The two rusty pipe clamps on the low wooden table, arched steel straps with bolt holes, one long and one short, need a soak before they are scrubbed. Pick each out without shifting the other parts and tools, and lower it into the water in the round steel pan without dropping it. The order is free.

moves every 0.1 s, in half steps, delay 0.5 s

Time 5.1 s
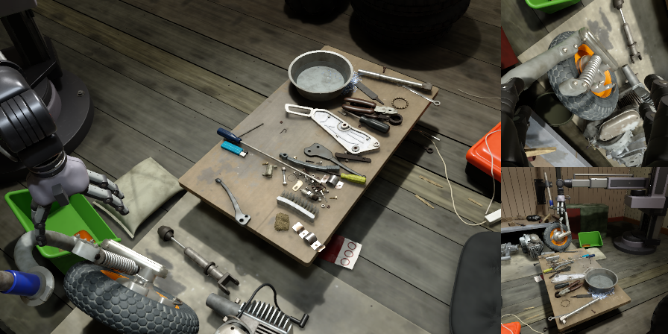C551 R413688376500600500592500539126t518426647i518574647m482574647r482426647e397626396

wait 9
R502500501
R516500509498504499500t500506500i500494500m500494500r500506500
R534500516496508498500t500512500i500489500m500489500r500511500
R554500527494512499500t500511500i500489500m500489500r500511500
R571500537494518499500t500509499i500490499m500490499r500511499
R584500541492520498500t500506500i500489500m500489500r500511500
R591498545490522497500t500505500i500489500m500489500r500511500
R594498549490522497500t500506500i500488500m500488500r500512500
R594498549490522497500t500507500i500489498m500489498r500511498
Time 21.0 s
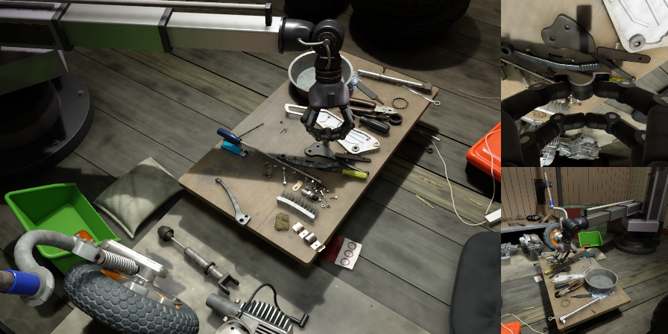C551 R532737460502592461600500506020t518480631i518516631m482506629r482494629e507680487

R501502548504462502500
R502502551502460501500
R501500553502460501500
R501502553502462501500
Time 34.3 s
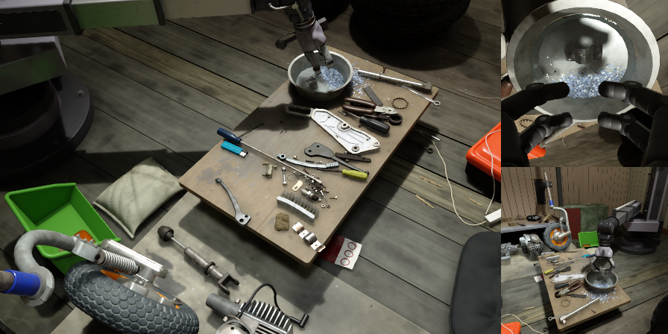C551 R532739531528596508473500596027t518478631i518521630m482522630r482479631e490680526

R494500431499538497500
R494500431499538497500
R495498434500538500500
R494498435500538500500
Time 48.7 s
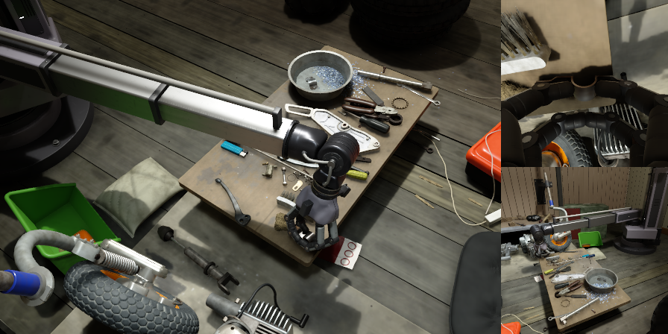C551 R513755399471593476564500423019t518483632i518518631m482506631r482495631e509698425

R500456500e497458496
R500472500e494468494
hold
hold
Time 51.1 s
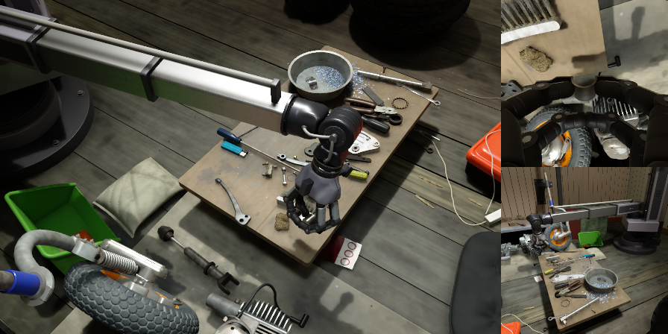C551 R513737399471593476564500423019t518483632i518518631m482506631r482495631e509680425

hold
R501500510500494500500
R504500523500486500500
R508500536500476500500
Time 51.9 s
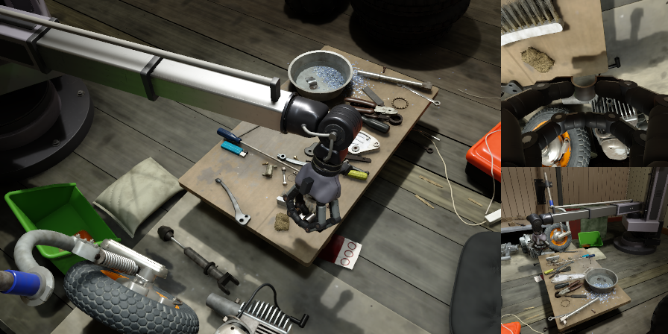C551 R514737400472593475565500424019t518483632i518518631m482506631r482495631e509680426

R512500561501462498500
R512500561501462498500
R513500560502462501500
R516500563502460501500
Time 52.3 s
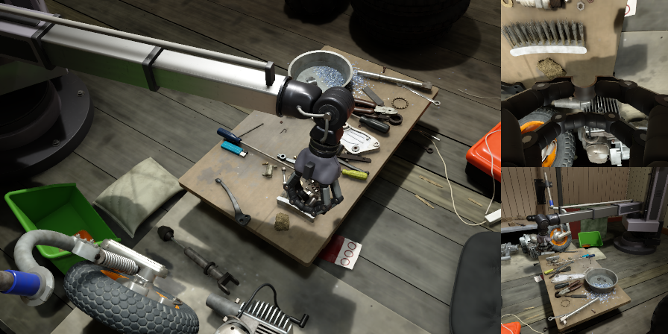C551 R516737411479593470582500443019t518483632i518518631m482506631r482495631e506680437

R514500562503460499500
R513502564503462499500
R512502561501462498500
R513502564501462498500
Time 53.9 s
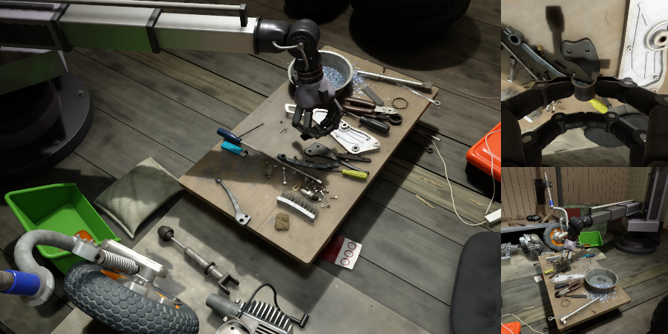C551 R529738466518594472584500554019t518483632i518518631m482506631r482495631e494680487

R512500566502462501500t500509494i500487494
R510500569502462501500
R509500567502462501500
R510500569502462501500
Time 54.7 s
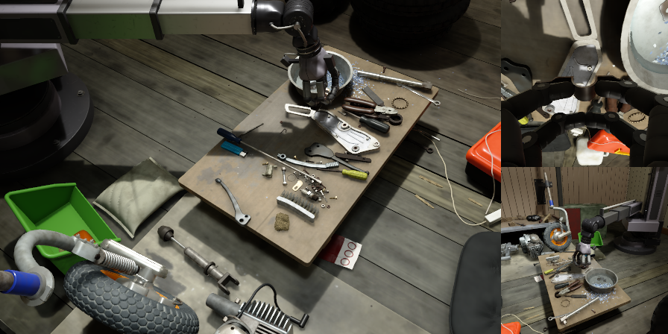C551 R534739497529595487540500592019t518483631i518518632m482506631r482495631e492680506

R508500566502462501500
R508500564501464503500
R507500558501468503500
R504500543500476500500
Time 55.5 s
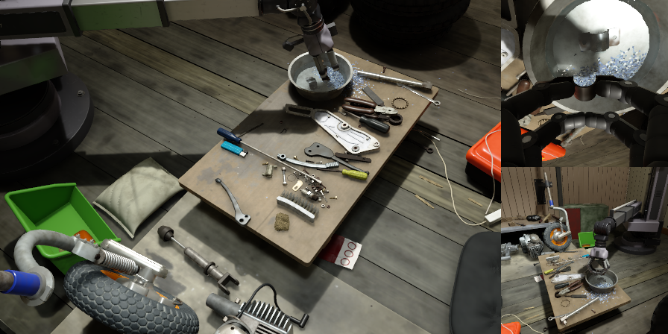C551 R538739527529596505484500599019t518483631i518518632m482506631r482495631e495680523

hold
hold
hold
hold
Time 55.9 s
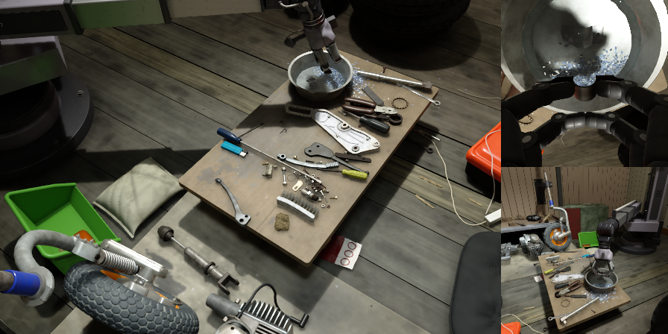C551 R538739533528596508472500596019t518483631i518518632m482506631r482495631e496680528

hold
hold
hold
hold
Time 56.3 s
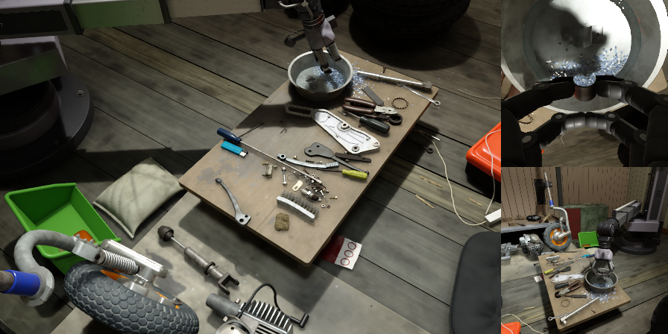C551 R538739533528596508472500596019t518483631i518518632m482506631r482495631e496680528

hold
R500506500
R500520500e500520500
R500538500e503534499
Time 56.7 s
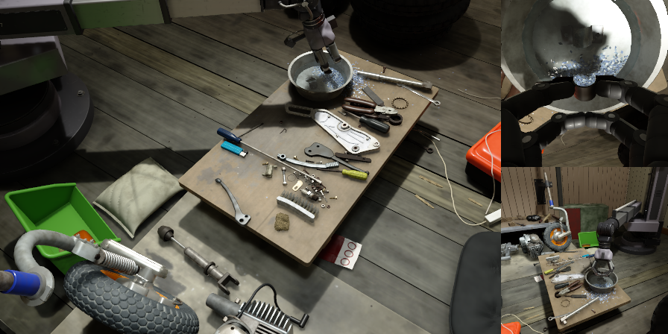C551 R538739533528596508473500596019t518483631i518518632m482506631r482495631e496680528

R500550500e504544500
R500554500e504544500
R500550500e504544500
R500542500e498544499
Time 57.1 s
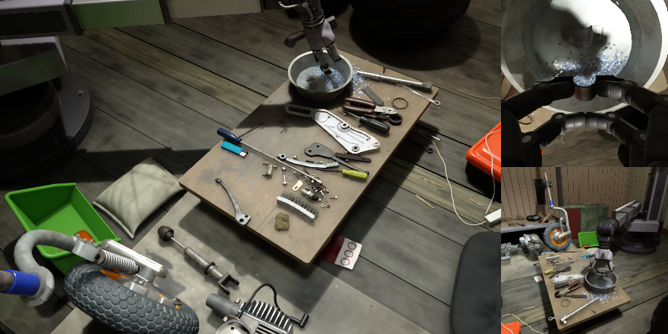C551 R538740533528596508473500596019t518483631i518518632m482506631r482495631e496681528

R500528500e496530498
hold
hold
hold
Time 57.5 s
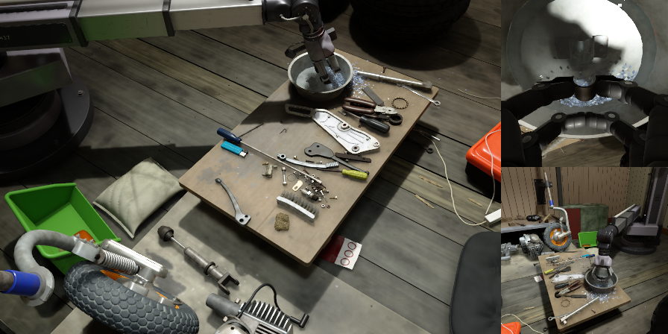C551 R538748533527596508473500596019t518483631i518518632m482506631r482495631e497689528

hold
hold
hold
hold
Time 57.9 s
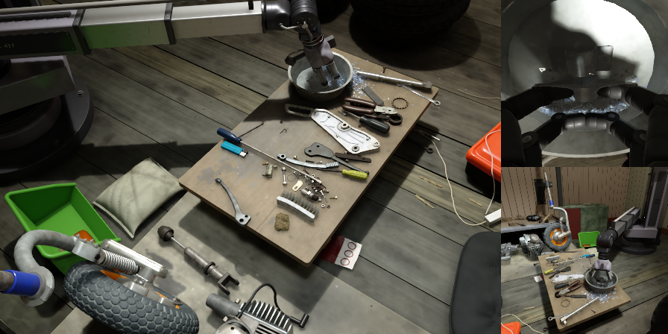C551 R538755533528596508473500596019t518483631i518518632m482506631r482495631e496696528

hold
Rt500508496i500487494m500490494r500510494
Rt500503498i500494496m500500497r500499497
Rt500497499i500501498m500511499r500488499
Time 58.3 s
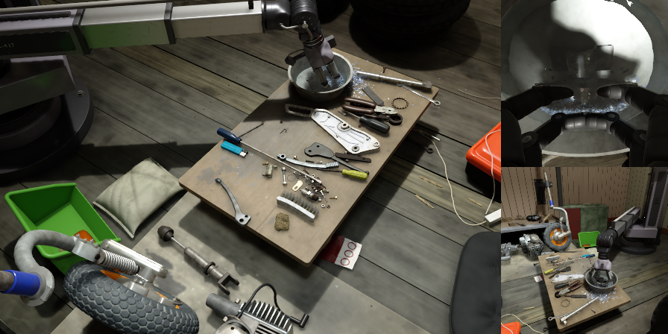C551 R538754533528596508473500596019t518483631i518518632m482506631r482495631e496696528

Rt500495500i500503499m500515500r500484500
Rt500495500i500504500
Rt500497500
hold
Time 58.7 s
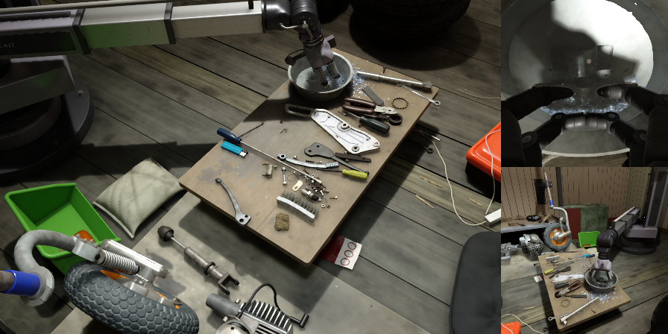C551 R538754533528596508473500596019t518483631i518518632m482506631r482495631e496696528

hold
hold
hold
hold
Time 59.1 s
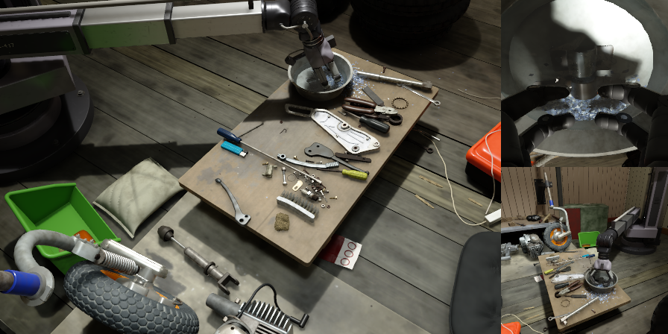C551 R538754533528596508473500596025t518479631i518520630m482518630r482481630e496696528

hold
hold
hold
hold
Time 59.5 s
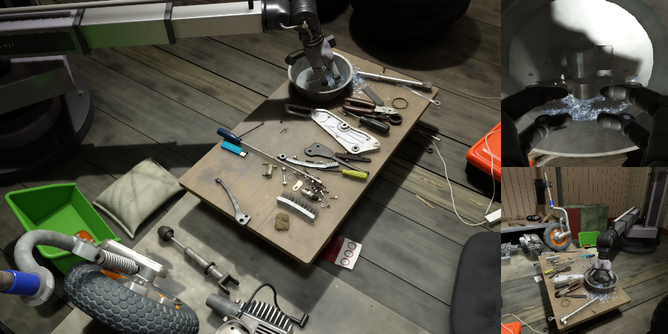C551 R538754533528596508473500596028t518478631i518522631m482521630r482479631e496696528

hold
hold
R500494500e500494500
R500480500e500480500
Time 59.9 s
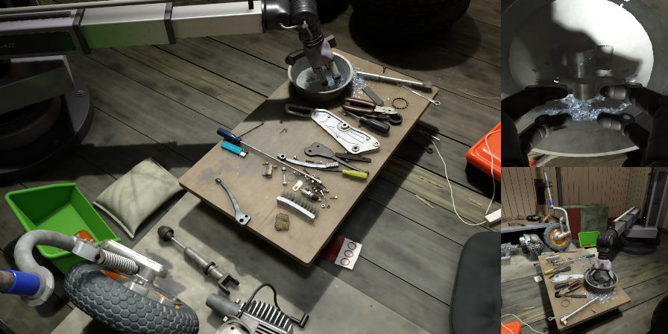C551 R538754533528596508473500596028t518478631i518522631m482521630r482479631e496696528

R500464500e500466500
R500452500e496458498
R500442500e492456498
R500444500e495456497
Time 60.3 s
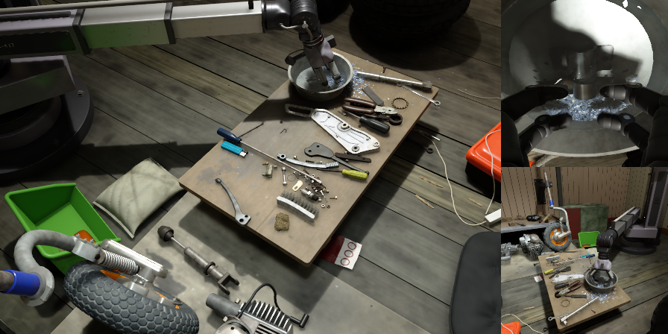C551 R538754533528596508473500596028t518478631i518522631m482521630r482479631e496696528

R500444500e498456499
R500446500e500456500
R500446500e500456500
R500446500e500458500
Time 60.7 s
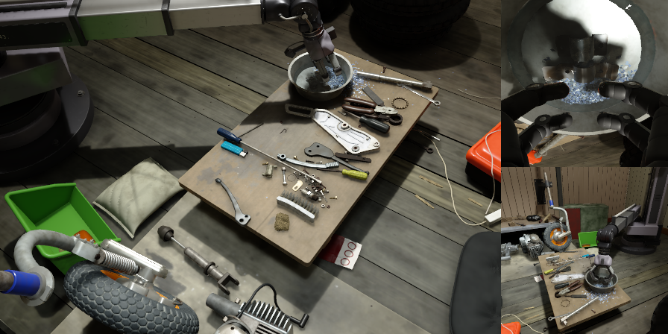C551 R538746533529595508473500596028t518478631i518522631m482521630r482479631e496689528

R500448500e500458500
R500456500e506458501
R500472500e506470501
hold
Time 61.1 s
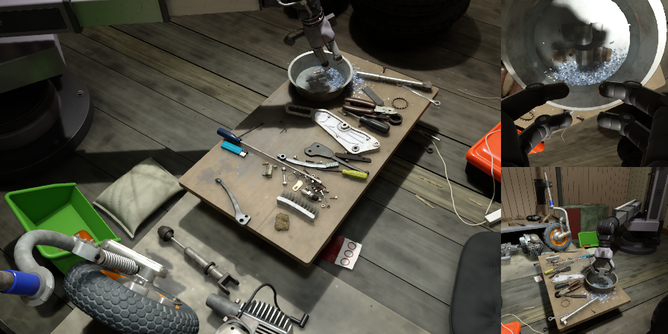C551 R538736533529595508473500596028t518478631i518522631m482521630r482479631e495679528

hold
hold
hold
hold
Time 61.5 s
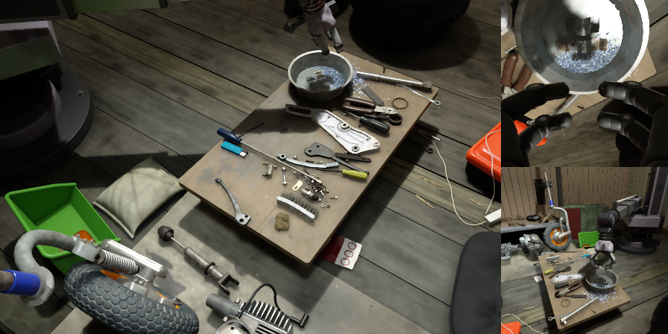C551 R538727533528596508473500596028t518478631i518522631m482521630r482479631e496669528

hold
hold
hold
hold
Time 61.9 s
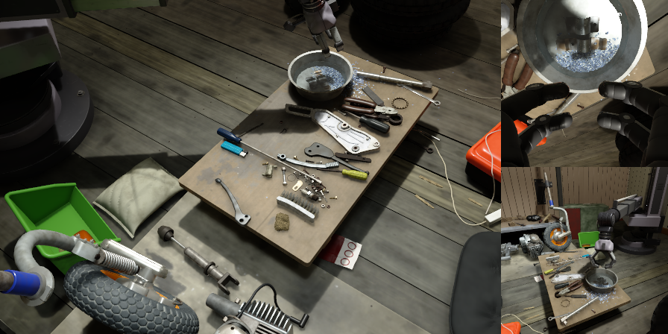C551 R538726533528596508473500596028t518478631i518522631m482521630r482479631e496668528

hold
hold
hold
hold
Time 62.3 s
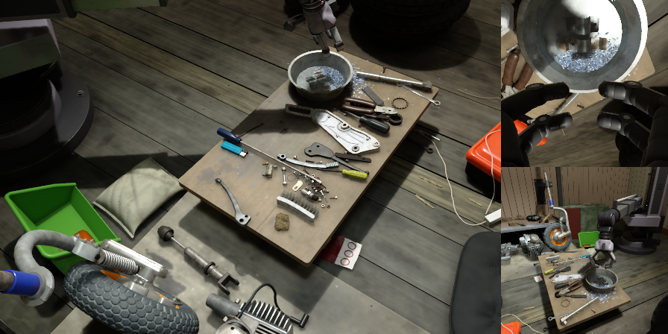C551 R538726533528596508473500596028t518478631i518522631m482521630r482479631e496668528

hold
hold
hold
hold
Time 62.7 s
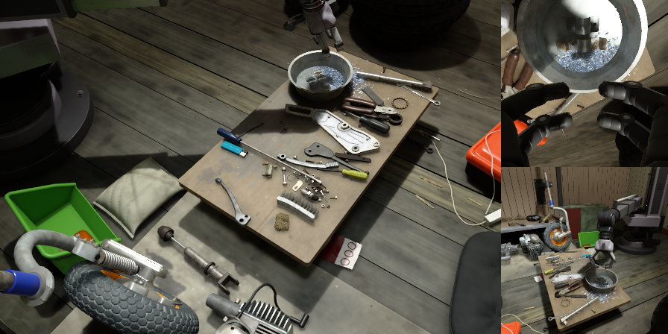C551 R538726533528596508473500596028t518478631i518522631m482521630r482479631e496668528

hold
hold
hold
hold
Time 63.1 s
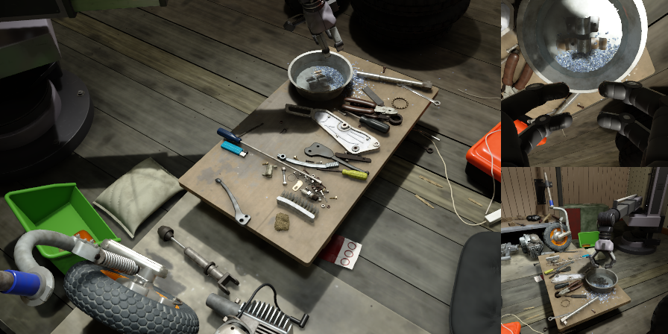C551 R538726533528596508473500596028t518478631i518522631m482521630r482479631e496668528

hold
hold
hold
hold
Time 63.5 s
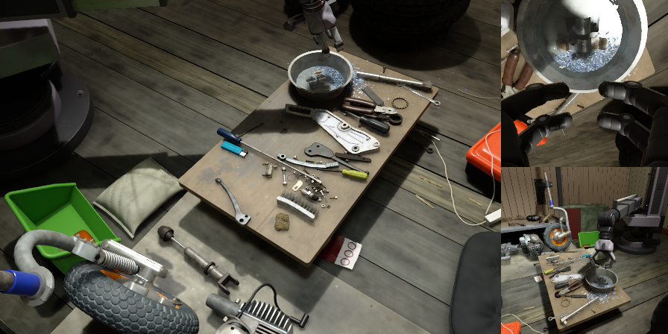C551 R538726533528596508473500596028t518478631i518522631m482521630r482479631e496668528

hold
hold
hold
hold
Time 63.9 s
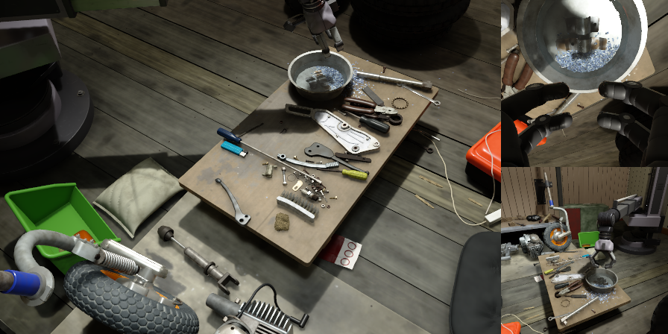C551 R538726533528596508473500596028t518478631i518522631m482521630r482479631e496668528

hold
hold
hold
hold
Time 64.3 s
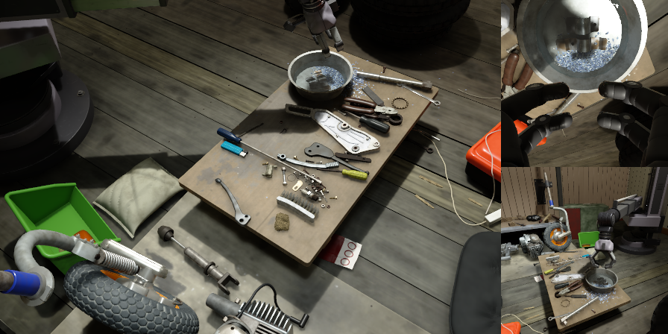C551 R538726533528596508473500596028t518478631i518522631m482521630r482479631e496668528

done
